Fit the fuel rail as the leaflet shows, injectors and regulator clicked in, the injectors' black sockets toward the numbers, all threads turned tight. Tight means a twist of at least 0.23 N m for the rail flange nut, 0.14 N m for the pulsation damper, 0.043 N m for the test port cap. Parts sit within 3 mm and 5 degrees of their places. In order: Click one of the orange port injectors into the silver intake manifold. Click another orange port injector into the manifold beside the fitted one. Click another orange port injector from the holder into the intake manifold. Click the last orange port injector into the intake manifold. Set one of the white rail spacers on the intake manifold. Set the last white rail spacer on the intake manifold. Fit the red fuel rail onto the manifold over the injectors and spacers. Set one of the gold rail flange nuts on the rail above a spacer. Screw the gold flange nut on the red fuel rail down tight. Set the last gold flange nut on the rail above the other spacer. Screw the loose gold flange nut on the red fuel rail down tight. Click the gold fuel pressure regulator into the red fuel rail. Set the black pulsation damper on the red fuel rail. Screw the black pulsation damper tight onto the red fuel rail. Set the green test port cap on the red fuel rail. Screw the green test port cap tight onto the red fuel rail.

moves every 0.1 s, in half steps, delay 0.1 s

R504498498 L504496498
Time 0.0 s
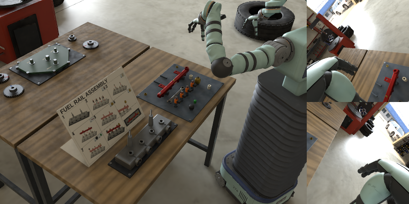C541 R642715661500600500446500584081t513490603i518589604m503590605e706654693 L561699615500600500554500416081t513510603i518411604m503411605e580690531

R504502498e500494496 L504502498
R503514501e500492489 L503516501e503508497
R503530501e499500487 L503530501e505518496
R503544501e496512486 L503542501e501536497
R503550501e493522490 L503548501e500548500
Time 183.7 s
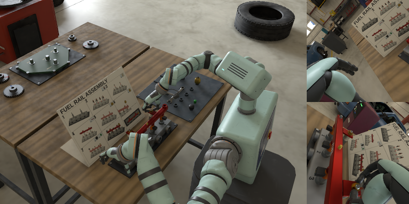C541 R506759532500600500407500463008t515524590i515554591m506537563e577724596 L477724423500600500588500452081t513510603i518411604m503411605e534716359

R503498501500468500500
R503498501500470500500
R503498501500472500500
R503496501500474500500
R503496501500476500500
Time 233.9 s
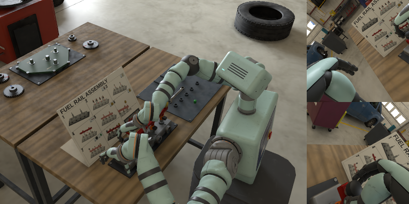C541 R482753478500600500401500515032t513517604i520562606m505561605e547692536 L477724423500600500588500452081t513510603i518411604m503411605e534716359

R503496501500492500500
R503498503500488500500
R503498503500486500500
R503498501500484500500
R503496501500482500500
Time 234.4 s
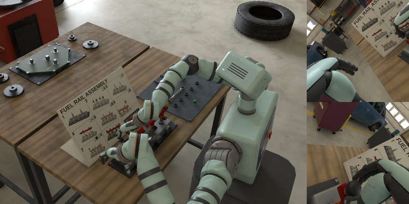C541 R482753478500600500400500506032t513517604i520562606m505561605e547693538 L477724423500600500588500452081t513510603i518411604m503411605e534716359

R503496501500478500500
R503498501500476500500
R504498500500476500500
R505496502500474500500
R503496503498470501500
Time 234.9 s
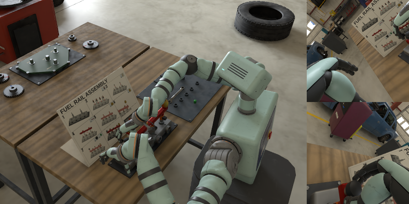C541 R482753478500600501401501486032t513517604i520562606m505561605e546697543 L477724423500600500588500452081t513510603i518411604m503411605e534716359

R503498501498466501500
R503496501500464500500
R503496501500464500500
R503498501500462500500
R503498501500462500500
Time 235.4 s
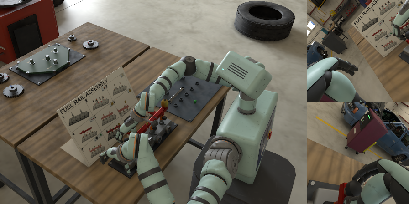C541 R482753479500600501411500455032t513517604i520562606m505561605e546703549 L477724423500600500588500452081t513510603i518411604m503411605e534716359

R503496501498464501500
R503496501498466501500
R503498501500470500500
R503498501500472500500
R503496501501474502500
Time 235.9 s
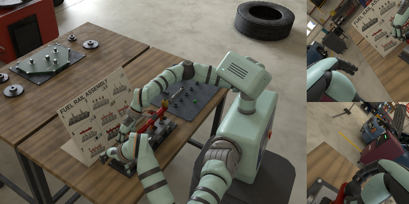C541 R481753479500600500430500428032t513517604i520562606m505561605e546710551 L477724423500600500588500452081t513510603i518411604m503411605e534716359

R504496500501476502500
R505498502500478500500
R503498503500480500500
R503496501500484500500
R503496501500486500500
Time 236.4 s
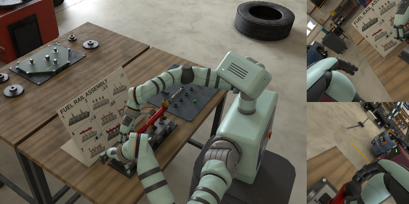C541 R481753479500600500449500414032t513517604i520562606m505561605e545715550 L477724423500600500588500452081t513510603i518411604m503411605e534716359

R504498500500488500500
R503498501500490500500
R503496501
hold
hold
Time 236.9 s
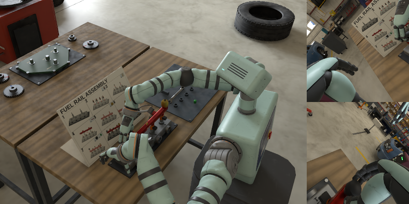C541 R481753479500600500457500410032t513517604i520562606m505561605e545716548 L477724423500600500588500452081t513510603i518411604m503411605e534716359

Rt500505500i500494500m500495500
R504496500
Ri500494500m500494500
Rt500501500i500498499m500498499
Rt501513497i499493498m500494497
Rt503525492i499487496m499488495
Rt504532486i498483494m499484493
R504496500t503531487
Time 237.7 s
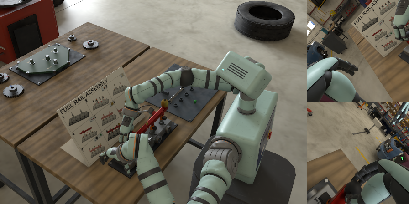C541 R481753479500600500457500410022t513522604i520557605m505557605e545716548 L477724423500600500588500452081t513510603i518411604m503411605e534716359

Rt503531487i497482494m500484493
hold
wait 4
R504496500500528500500
R504496500500556500500e504462520
R503496501501566502500
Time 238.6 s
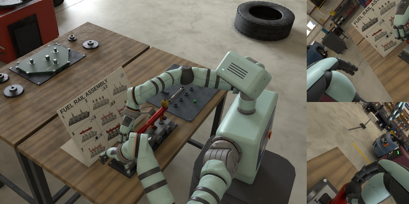C541 R482753478500600501444501417022t511522604i520556605m506557605e545715549 L477724423500600500588500452081t513510603i518411604m503411605e534716359

R503496501500566500500
R502496504500566500500t509532486i498484494m498483493
R502496504500568500500
R502496504500568500500
R502496504500568500500t513531486
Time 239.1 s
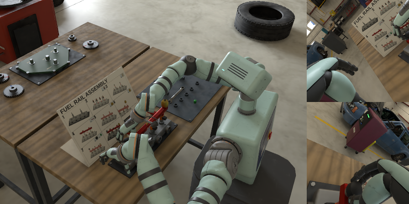C541 R482753478500600501406501465021t506523604i521554605m505557605e546701548 L477724423500600500588500452081t513510603i518411604m503411605e534716359

R502496504500570500500
R502494504501566502500t517530487m500482492
R502494506500542500500t520530487
R505494502t521530486i495484494
R505494502502504499500
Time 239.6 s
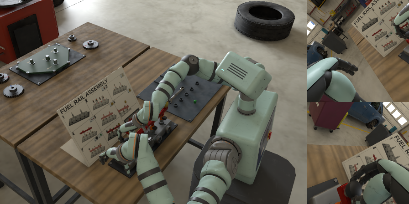C541 R481753478500600500401500513017t502525602i522554605m504555605e547692537 L477724423500600500588500452081t513510603i518411604m503411605e534716359

Rt522531486
Rt523531485i495483493
Rt522531485m501487494
R504496498500500500500
Rt521531485i495480492
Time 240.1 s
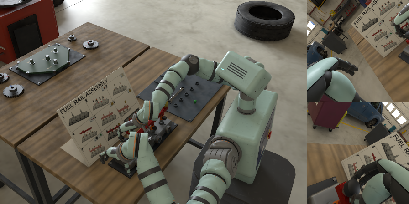C541 R481753480500600500401500513017t506525603i522556605m505553604e547692536 L477724424500600500588500452081t513510603i518411604m503411605e534716359

hold
hold
Rt517527488i496482493m499490495
Rt507512497i499492498m499497499
Rt498500500i501500500m500502501
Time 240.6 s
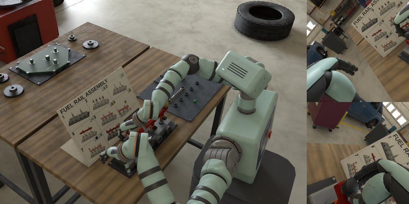C541 R481753480500600501401500513016t509524603i520556605m505550603e547692537 L477724424500600500588500452081t513510603i518411604m503411605e534716359

Rt499499500i501501500m501504501
Rt500499500i501502500
Rt502498500i501502500m500503500
Rt503496500i500504500m500504500
Rt506496500i499502500m500505500
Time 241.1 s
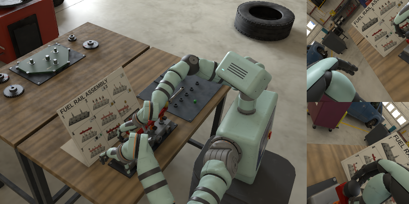C541 R481753479500600501401500514025t506520604i522559606m505556605e547692536 L477724423500600500588500452081t513510603i518411604m503411605e534716359

Rt506498501i499500500m500505501
Rt504500501m500503501
Rm500500501
Rt501501500m500499500
hold
Rt501502500i499499500m500498500
R504490498t501505499i499497499m500497499
